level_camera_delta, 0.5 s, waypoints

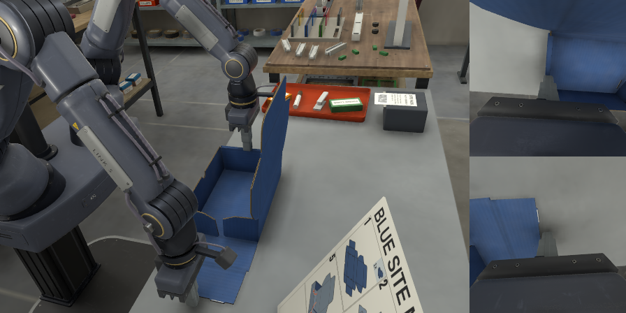R -136 601 421, 0 100 0, -30 0 -96, 0. L -17 531 812, 0 100 0, -31 0 -95, 0. Base. Camera 618, -5 57 82, 100 9 0

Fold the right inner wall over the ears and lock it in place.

R502503509507500498500 L500508499500500500501 B500500500
